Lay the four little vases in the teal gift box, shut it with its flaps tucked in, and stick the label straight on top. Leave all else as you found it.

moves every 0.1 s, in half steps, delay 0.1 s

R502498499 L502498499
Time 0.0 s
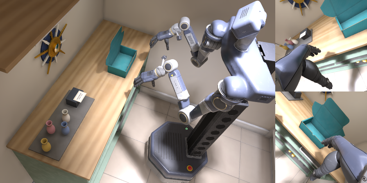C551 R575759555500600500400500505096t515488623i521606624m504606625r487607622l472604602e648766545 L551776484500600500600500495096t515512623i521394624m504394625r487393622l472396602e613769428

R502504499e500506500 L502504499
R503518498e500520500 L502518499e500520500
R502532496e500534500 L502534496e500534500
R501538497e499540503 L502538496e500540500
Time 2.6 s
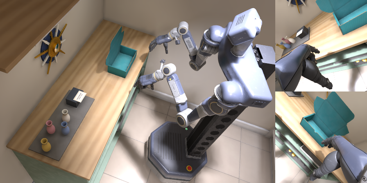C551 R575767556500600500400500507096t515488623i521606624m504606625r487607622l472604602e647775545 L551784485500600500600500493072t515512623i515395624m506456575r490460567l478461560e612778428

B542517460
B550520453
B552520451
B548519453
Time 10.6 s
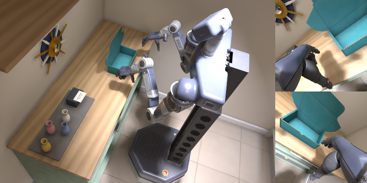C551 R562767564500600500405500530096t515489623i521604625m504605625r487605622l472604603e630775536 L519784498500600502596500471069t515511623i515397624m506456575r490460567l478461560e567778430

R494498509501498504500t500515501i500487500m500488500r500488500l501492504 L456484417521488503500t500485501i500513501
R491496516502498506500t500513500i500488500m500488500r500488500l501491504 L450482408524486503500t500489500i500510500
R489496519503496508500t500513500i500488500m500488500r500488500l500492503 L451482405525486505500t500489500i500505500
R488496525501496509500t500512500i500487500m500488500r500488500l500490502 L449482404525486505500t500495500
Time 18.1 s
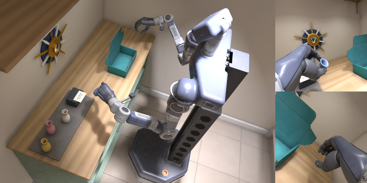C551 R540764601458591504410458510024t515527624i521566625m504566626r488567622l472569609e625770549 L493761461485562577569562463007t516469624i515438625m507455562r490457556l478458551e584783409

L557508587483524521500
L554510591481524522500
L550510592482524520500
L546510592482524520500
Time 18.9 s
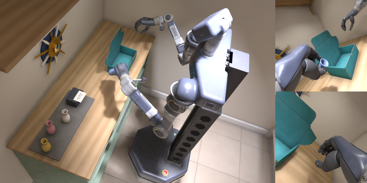C551 R540764601458591504410458510024t515527624i521566625m504566626r488567622l472569609e625770549 L514767503490578561528561426007t516469624i515438625m507455562r490457556l478458551e579782411

L527512600485522520500
L527512600485522520500e458482562
L527512600483522518500
L528512602483522518500
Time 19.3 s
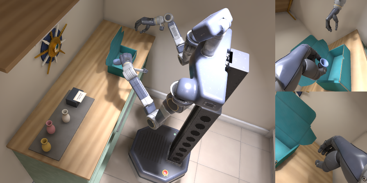C551 R540764601458591504410458510024t515527624i521566625m504566626r488567622l472569609e625770549 L520770526488584553506553416007t516469624i515438625m507455562r490457556l478458551e568780423

L528512602483522518500
L527512600483522518500
L526512599483522518500
L525512594485520517500
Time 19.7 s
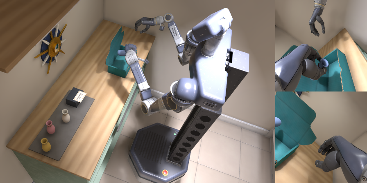C551 R540764601458591504410458510024t515527624i521566625m504566626r488567622l472569609e625770548 L526774549484589543484540410007t516469624i515438625m507455562r490457556l478458551e559772439

L519508571488516515500
L513504544494510509500
L506500520498504504500
hold
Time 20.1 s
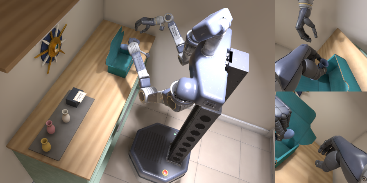C551 R540764601458591504410458510024t515527624i521566625m504566626r488567622l472569609e625770548 L530776564480591537471531409007t516469624i515438625m507455562r490457556l478458551e554762452

hold
hold
hold
hold
hold
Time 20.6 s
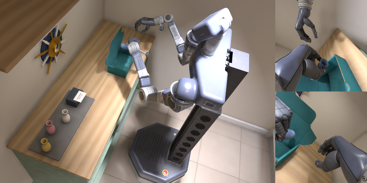C551 R540764601458591504410458510024t515527624i521566625m504566626r488567622l472569609e625770548 L530776564480590537471531409007t516469624i515438625m507455562r490457556l478458551e554762453

L499498496
hold
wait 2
L500510500
L499526503
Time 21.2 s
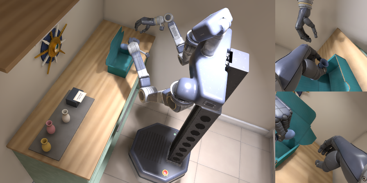C551 R540764601458591504410458510024t515527624i521566625m504566626r488567622l472569609e625770548 L529776563480590537471531409007t516469624i515438625m507455562r490457556l478458551e554762452

L496546505
L494560509
L494564509
L496556508
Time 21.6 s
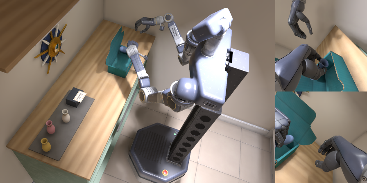C551 R540764601458591504410458510024t515527624i521566625m504566626r488567622l472569609e625770548 L528786565480591537471531409007t516469624i515438625m507455562r490457556l478458551e555762452

L496546505
L497538502
L500526500
L502514499
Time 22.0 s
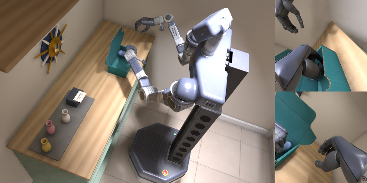C551 R540764601458591504410458510024t515527624i521566625m504566626r488567622l472569609e625770548 L527797567480591537471531409007t516469624i515438625m507455562r490457556l478458551e555762453

L502504499
hold
hold
hold
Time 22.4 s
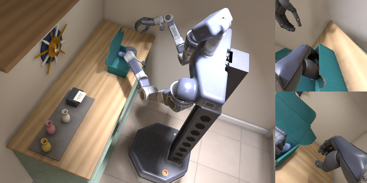C551 R540764601458591504410458510024t515527624i521566625m504566626r488567622l472569609e625770548 L527800567480590537471531409007t516469624i516438625m507455562r490457556l478458551e555762453

hold
L501498497t501480493i504520493
L499498496t500493498i501507498
L500498493t500501500i499499500
L502496492t500502500i498498500
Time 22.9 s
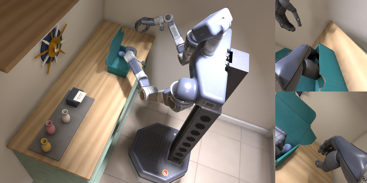C551 R540764601458591504410458510024t515527624i521566625m504566626r488567622l472569609e625770548 L527800567480590538471531409008t515469624i517437625m507455562r490457556l478458551e555762453

L502488492t500503500i499497500
L502474492t500504500i500497500
L506446491t500513500i500488500m500501505r500502503l501502503
L510424486t500516500i500485500m500501506r500501503l500501503
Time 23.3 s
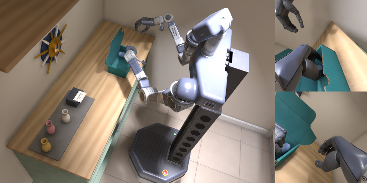C551 R540764601458591504410458510024t515527624i521566625m504566626r488567622l472569609e625770548 L527795566480590538471531410014t515474624i515433625m507455563r490457556l478458551e555762452

L509410474502498499500m500499507r500502506l500501504
L505412458506494494500m500500506r500501503l500501502
L495436431511486488500t500502500m500500505r500500502l501502504e515534461
L482464406513480484500m500501504r500500502l501501504e527550440
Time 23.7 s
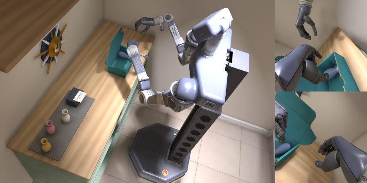C551 R540764601458591504410458510024t515527624i521566625m504566626r488567622l472569609e625770548 L528777559481590540475535410036t515488624i515419625m507456571r490459561l478460555e555765449

L474480394517478482500
L473484393518478480500r500500502
L473486393518478480500r500500502l500500501
L473486393517478482500r500500502
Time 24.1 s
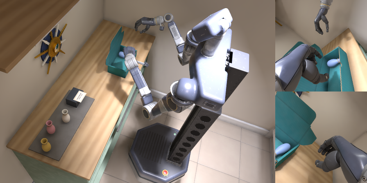C551 R540764601458591504410458510024t515527624i521566625m504566626r488567622l472569609e625770549 L523772537486586549496549413036t515488624i515419625m507456574r490459564l479461559e562775434

L473486393517478482500
L473486393517478479500r500501501
L473486393517478479500r500501501
L473486393518478480500
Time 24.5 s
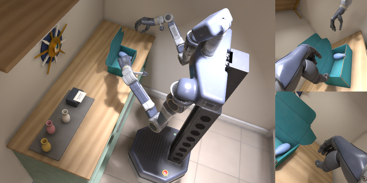C551 R540764601458591504410458510024t515527624i521566625m504566626r488567622l472569609e625770549 L517768514489581557518559421036t515488624i515419625m507456574r490459565l478461559e571781419

L470488392518476480500
L467490394518476480500
L462492398518478480500
L458492398518478480500
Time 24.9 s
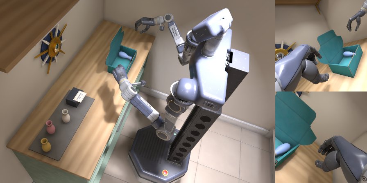C551 R540764601458591504410458510024t515527624i521566625m504566626r488567622l472569609e625770549 L510765491489574567540564435036t515488624i515419625m507456574r490460566l478461559e582783409

L452494400518476480500
L448494402520476479500
L444496407520476479500
L441498409518476480500
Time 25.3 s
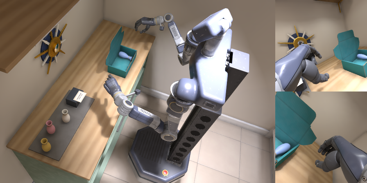C551 R540764601458591504410458510024t515527624i521566625m504566626r488567622l472569609e625770549 L499764469487565575561565454036t515488624i515419625m507456574r490460566l478461559e587782407

L440500411518476480500
L440500411517476479500
L438498412518476480500
L438498412518476480500
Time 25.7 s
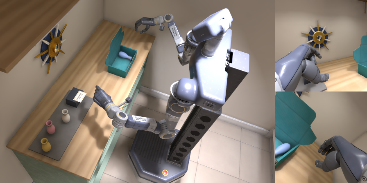C551 R540764601458591504410458510024t515527624i521566625m504566626r488567622l472569609e625770549 L485763450482557580577559475036t515488624i515419625m507456574r490460566l478461559e583783410

L440500411518476480500
L440500411518476480500
L439500413518476480500
L439500413518476480500e440488511
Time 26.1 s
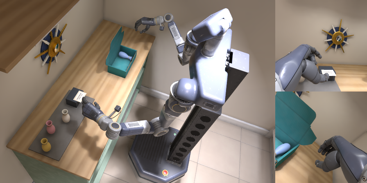C551 R540764601458591504410458510024t515527624i521566625m504566626r488567622l472569609e625770549 L471763431475548584588548498036t515488624i515419625m507456574r490460566l478461559e573782413

L439498413518474480500
L442500418517474479500
L450508433517476479500
L460518452518476480500
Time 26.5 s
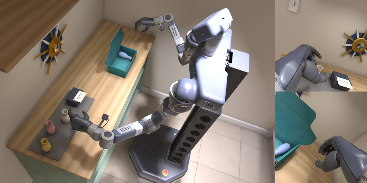C551 R540764601458591504410458510024t515527624i521566625m504566626r488567622l472569609e625770549 L457763413466540585592532521036t515488624i515419625m507456574r490460566l478461559e560779414

L472528473518474480500
L479534490520474479500
L485542503520476479500
L490544509517476482500
